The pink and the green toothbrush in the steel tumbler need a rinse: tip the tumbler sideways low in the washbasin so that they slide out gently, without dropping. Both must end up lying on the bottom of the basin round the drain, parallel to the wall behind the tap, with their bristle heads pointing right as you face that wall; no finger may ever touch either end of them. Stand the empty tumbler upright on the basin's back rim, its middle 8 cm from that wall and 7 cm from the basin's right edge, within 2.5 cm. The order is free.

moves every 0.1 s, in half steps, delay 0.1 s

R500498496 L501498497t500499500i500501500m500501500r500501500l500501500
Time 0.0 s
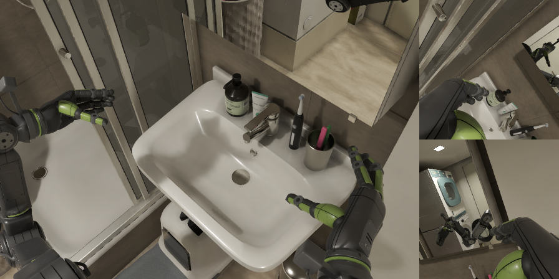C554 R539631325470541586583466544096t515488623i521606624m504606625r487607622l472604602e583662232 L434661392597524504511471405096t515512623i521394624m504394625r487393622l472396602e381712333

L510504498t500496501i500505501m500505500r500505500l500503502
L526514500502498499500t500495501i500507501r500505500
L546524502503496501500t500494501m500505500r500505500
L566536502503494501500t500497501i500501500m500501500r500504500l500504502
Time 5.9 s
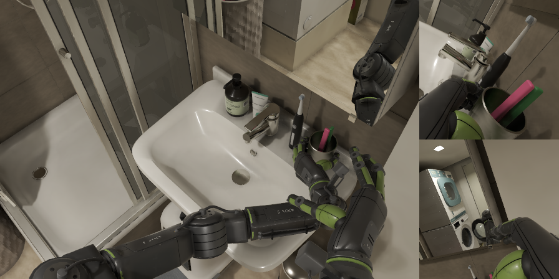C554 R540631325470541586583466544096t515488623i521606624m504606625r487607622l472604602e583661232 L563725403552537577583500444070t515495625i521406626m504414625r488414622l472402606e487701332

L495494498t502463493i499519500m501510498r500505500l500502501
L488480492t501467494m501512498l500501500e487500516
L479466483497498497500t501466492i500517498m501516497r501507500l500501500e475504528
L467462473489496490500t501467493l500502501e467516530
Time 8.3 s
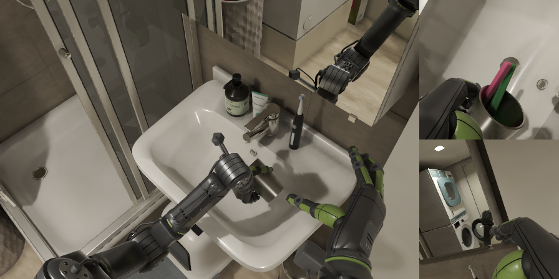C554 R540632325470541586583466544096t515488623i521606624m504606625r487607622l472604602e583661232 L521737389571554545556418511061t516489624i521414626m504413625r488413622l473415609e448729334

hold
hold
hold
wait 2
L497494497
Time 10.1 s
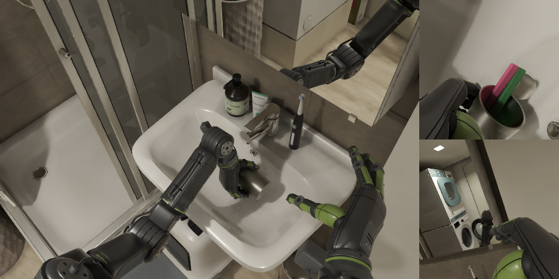C554 R540631325470541586583466544096t515488623i521606624m504606625r487607622l472604602e583661232 L513752399574565520552427545061t516489624i521414626m504413625r488413622l473415609e450723341

L479514518475500493500
L482510514479500492500
L487506510483500490500
L492500506484500489500
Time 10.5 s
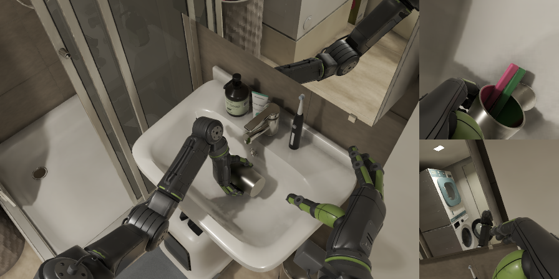C554 R540631325470541586583466544096t515488623i521606624m504606625r487607622l472604602e583661232 L510755402578562509547432556061t516489624i521414626m504413625r488413622l473415609e450719345

L494498502485500487500
L494496502485500487500
L496498502485500487500
L501498497487500486500
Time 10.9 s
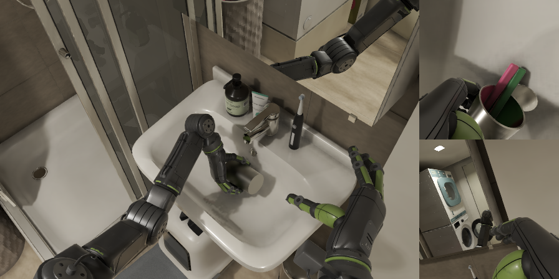C554 R540631325470541586583466544096t515488623i521606624m504606625r487607622l472604602e583661232 L509754402584554503540435564061t516489624i521414626m504413625r488413622l473415609e450717348

L505498491487500486500
L509498485489500490500
L514498481492500492500
L515500480493500494500
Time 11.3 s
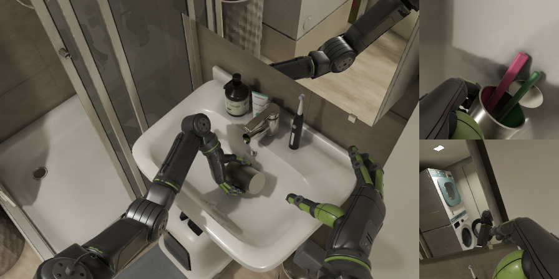C554 R540631325470541586583466544096t515488623i521606624m504606625r487607622l472604602e583661232 L512754400588547498535437569061t516489624i521414626m504413625r488413622l473415609e451717347

L517498479496500495500
L519496479
L520496476499500498500
L521498473
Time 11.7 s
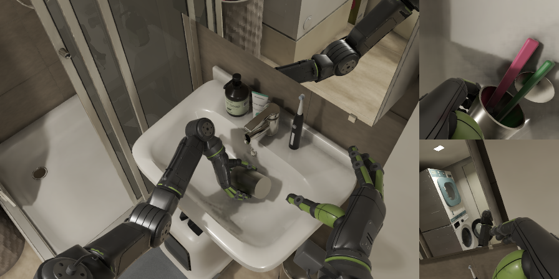C554 R540631325470541586583466544096t515488623i521606624m504606625r487607622l472604602e583661232 L516754396589545498533437570061t516489624i521414626m504413625r488413622l473415609e452719345

L521498473497500499500
L522496475
L522496475e504506489
L524496474e499506492
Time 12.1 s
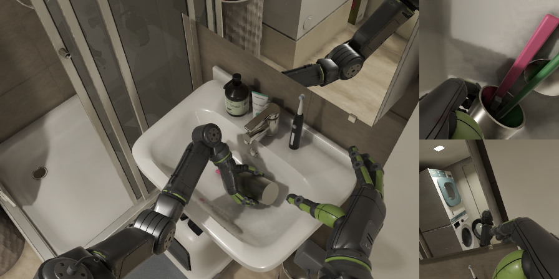C554 R540631325470541586583466544096t515488623i521606624m504606625r487607622l472604602e583661232 L521755391589545497533438571061t516489624i521414626m504413625r488413622l473415609e454721342

L521496473e497506493
L521496473t498467493i499516499r501507499l500501500e499508492
L522496475e499506494
L520494476e500504496
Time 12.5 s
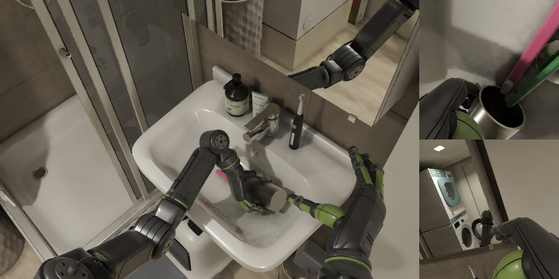C554 R540632325470541586583466544096t515488623i521606624m504606625r487607622l472604602e583661232 L526754385589545497533438571061t515489624i521414626m504413625r488413621l473415609e454723340

L517494479e500502496
L510496487e501500497
hold
hold
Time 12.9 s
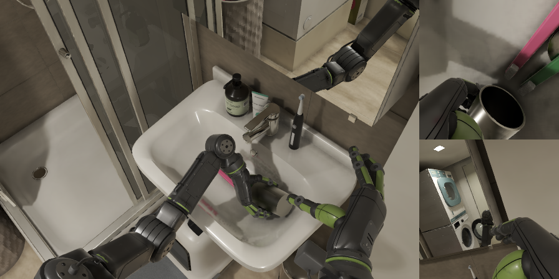C554 R540631325470541586583466544096t515488623i521606624m504606625r487607622l472604602e583661232 L529754383589545497533438571061t515489624i521414626m504413625r488413621l473416609e454723339

hold
L499492498507498497500
L499486498513494494500
L500478496520492491500
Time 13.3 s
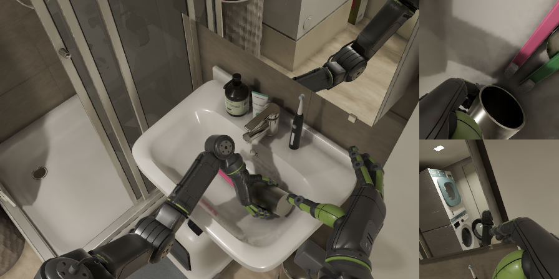C554 R540631325470541586583466544096t515488623i521606624m504606625r487607622l472604602e583661232 L529753383590543501531434569061t515489624i521414626m504413625r488413621l473416609e452725337

L501474497526490491500
L504470498531490491500t500467493l500501500
L506468499533490490500
L509468500533490490500
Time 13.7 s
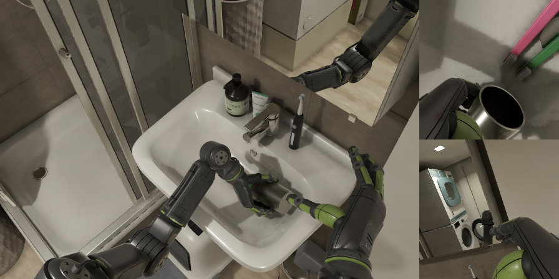C554 R540631325470541586583466544096t515488623i521606624m504606625r487607622l472604602e583661232 L530747384592535517521418554061t515489624i521414626m504413625r488413621l473416609e448731331

L509466500534492492500
L511464504536494493500
L513464505536494493500
L518464505536496497500
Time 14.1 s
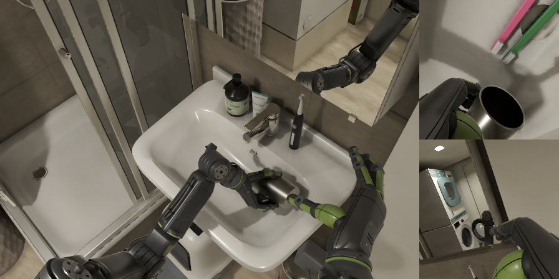C554 R540631325470541586583466544096t515488623i521606624m504606625r487607622l472604602e583661232 L532740385593524530514406531061t515489624i521414626m504413625r488413621l473417609e446734327

L522462506535498500500
L525460507535498505500
L527460508534498509500
L529462507533500512500e518484521
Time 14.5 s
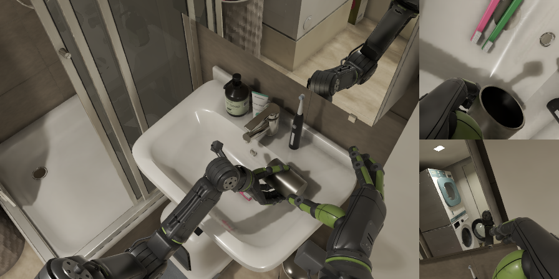C554 R540631325470541586583466544096t515488623i521606624m504606625r487607622l472604602e583661232 L538732388591518536518402505061t515489624i521414626m504413625r488413621l473417609e449733327

L531464506532502514500t501467493l500501500
L531468506531502517500
L531470506530502520500
L533472505530502520500
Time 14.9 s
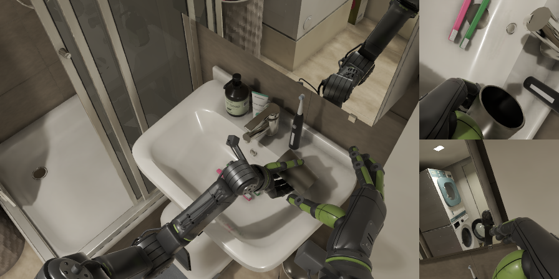C554 R540631325470541586583466544096t515488623i521606624m504606625r487607622l472604602e583661232 L545725390589521540530406482061t515489624i521414626m504413625r488413621l473418609e454728332

L532472504528502520500
L530476504528502520500
L530478504529502522500e528472519
L529482502529504522500
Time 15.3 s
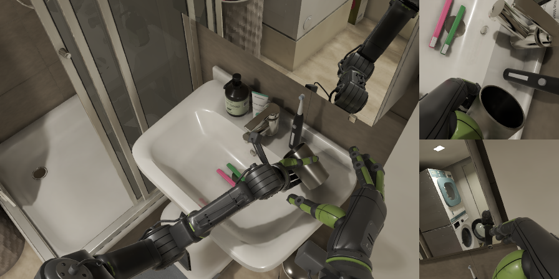C554 R540631325470541586583466544096t515488623i521606624m504606625r487607622l472604602e583661232 L552720391586526544544419461061t515489624i521414626m504413625r488413621l473418609e461723335

L529482502528504520500
L529484501528506520500
L529488501528506520500
L524490500528506520500
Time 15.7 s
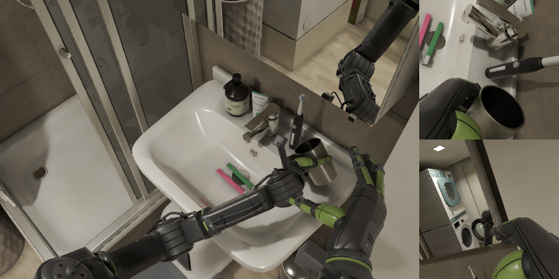C554 R540631325470541586583466544096t515488623i521606624m504606625r487607622l472604602e583661232 L559718392583530546554438444061t515489624i521414626m504413625r488413621l473418609e467718337

L522492499528506520500
L519494498528508520500e512482508
L519494498528508520500e510482509
L517496499527508521500
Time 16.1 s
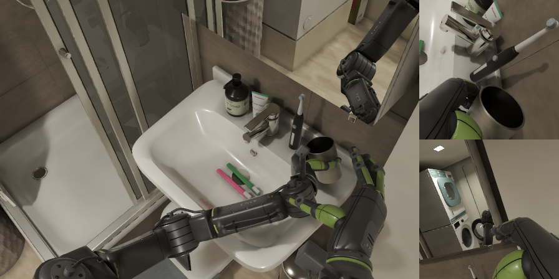C554 R540631325470541586583466544096t515488623i521606624m504606625r487607622l472604602e583661232 L564717392581533549559461429061t515489624i521414626m504413625r488413621l473418609e470714338

L516498497527510521500
L516500497527510523500
L515502500527508523500
L517504499524508520500
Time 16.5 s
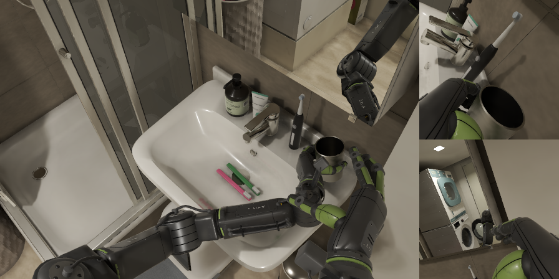C554 R540631325470541586583466544096t515488623i521606624m504606625r487607622l472604602e583661232 L568718392578537551558487420061t515489624i521414626m504413625r488413621l473418609e472712338

L516510497519508518500
L513518499512506512500t502467493m500516497
L512526502
L505524502
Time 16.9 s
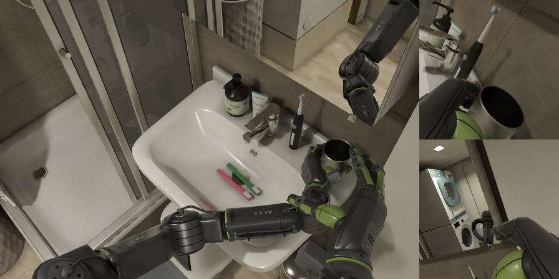C554 R540631325470541586583466544096t515488623i521606624m504606625r487607622l472604602e583661232 L572722393576540551556500417061t516489624i521414626m504414625r488413621l473418609e474711337

L500516500
L497508499
hold
hold
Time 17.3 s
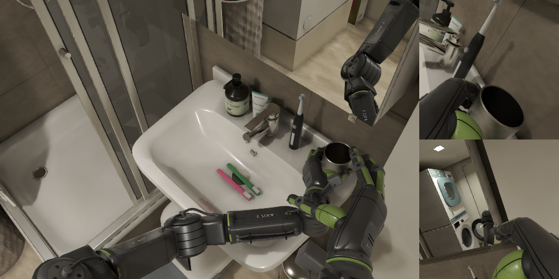C554 R540631325470541586583466544096t515488623i521606624m504606625r487607622l472604602e583661232 L572725393576539551556500417061t516489624i521414626m504414625r488413621l473418609e475712336

hold
Lt500474496i500512500m500512498r500505500
Lt500491499i500504500m500504499r500502500
Lt500501500i500499500m500499500r500499500l500499500
Lt500503500i500497500m500497500r500497500l500496500
Lt500504500i500495500m500495500r500495500l500495500
Lt500518499i500484499m500484500r500485500l500485496
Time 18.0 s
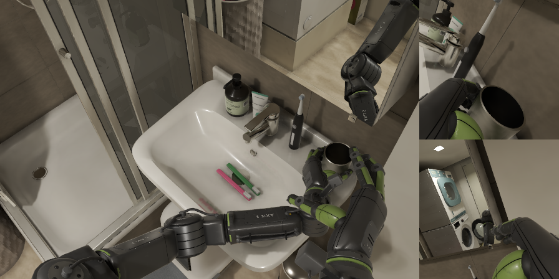C554 R540631325470541586583466544096t515488623i521606624m504606625r487607622l472604602e583661232 L572725392576540551556500417067t516493624i521412626m504411625r488411621l472415610e475712336

Lt499516500i500489500m500488500r500490500
Lt499509500i500495500m500495500l500491496
L495498498
L482496488e486504508
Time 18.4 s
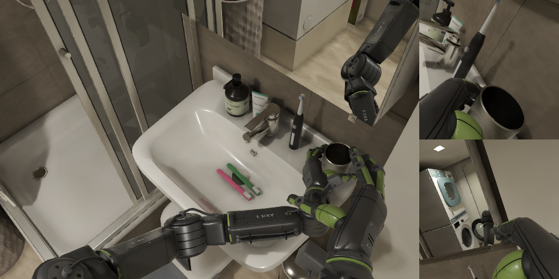C554 R540631325470541586583466544096t515488623i521606624m504606625r487607622l472604602e583661232 L572725392576539551556500417093t515508624i521400626m504400625r488400621l473403606e475712336

L464492478t500499500e469516514
L445488465e453528512
L433480457e444532511
L433468457e448526512
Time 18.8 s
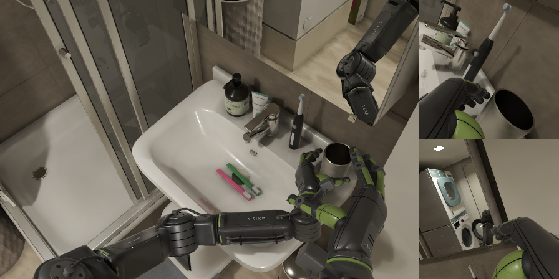C554 R540631325470541586583466544096t515488623i521606624m504606625r487607622l472604602e583661232 L563723387576540551556500417091t515506624i521401626m504401625r488400621l473404607e465717339

L440464463e459516511
L458464474
L478470485
L491482495
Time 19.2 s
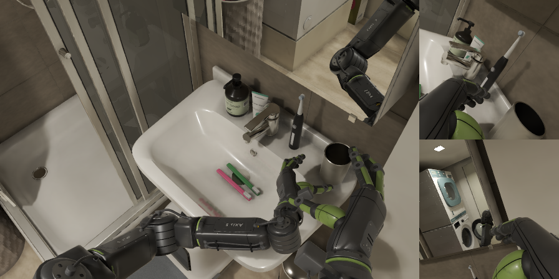C554 R540631325470541586583466544096t515488623i521606624m504606625r487607622l472604602e583661232 L553716380577539551555500417091t515506624i521401626m504401625r488400621l473404607e458719341

hold
hold
hold
hold
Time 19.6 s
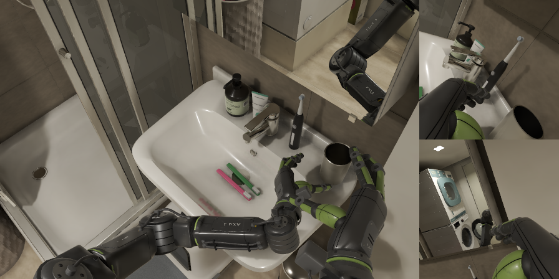C554 R540632325470541586583466544096t515488623i521606624m504606625r487607622l472604602e583661232 L552715379576539551556500417091t515506624i521401626m504401625r488400621l473404607e458719341

hold
hold
hold
hold
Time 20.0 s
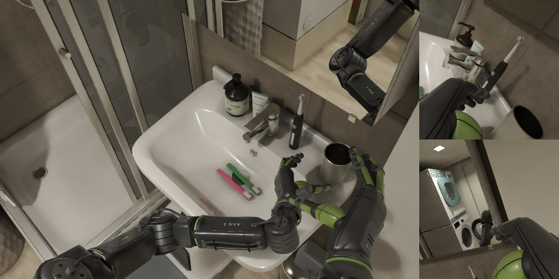C554 R540631325470541586583466544096t515488623i521606624m504606625r487607622l472604602e583661232 L552715379576539551556500417091t515506624i521401626m504401625r488400621l473404607e458719341

hold
hold
hold
hold
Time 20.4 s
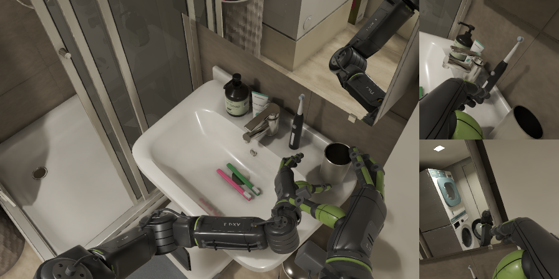C554 R540631325470541586583466544096t515488623i521606624m504606625r487607622l472604602e583661232 L552715379576539551556500417091t515506624i521401626m504401625r488400621l473404607e458719341

done
